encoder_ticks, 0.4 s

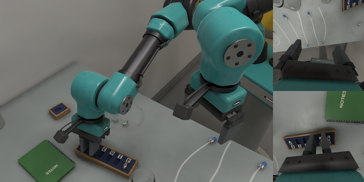R joints -18 74 43 -19 56 -6, 861 1 55, 22 13 -97, 52 -85 0, 19. L joints -13 32 87 -21 66 23, 658 221 260, 0 0 -100, 0 -100 0, 94. Camera 974 453 664, -39 -64 -66, -85 52 -1
1842,2887,2536,1837,2688,1976,19,1901,2415,3043,1805,2803,2305,94

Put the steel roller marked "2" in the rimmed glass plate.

1844,2888,2541,1835,2680,1978,19,1901,2415,3043,1805,2803,2305,94
